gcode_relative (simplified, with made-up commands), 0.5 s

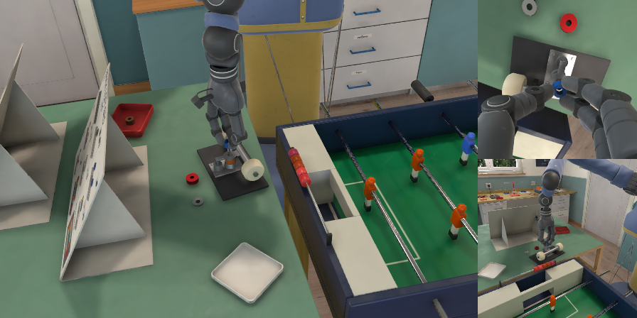R 755 -171 858, -3 -1 -100, -84 -54 3, 8, tips 0 -16 176, 15 15 178, -15 14 177. Base. Camera 1699 -80 1576, -77 -6 -64, -2 100 -6

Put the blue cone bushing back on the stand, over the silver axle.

G91 G1 X0.0 Y-0.1 Z-7.7 A0.0 B0.0 C0.0 S0.0
